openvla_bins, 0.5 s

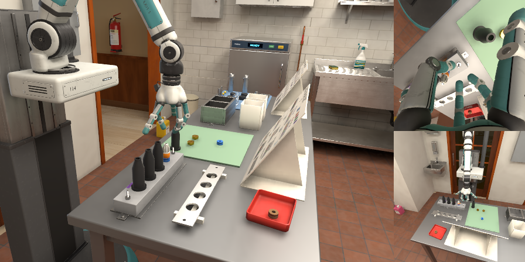R -89 -14 1012, -4 94 34, 94 15 -29, 37, tips 0 -27 147, 112 -36 130, 16 22 147, -16 21 147, -113 -36 129. Base. Camera 1348, 4 -93 -36

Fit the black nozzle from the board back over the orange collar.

135 109 191 131 128 128 60 128 128 128 128 128 128 128 128 128 128 128 128 128 128 128 128 128 128
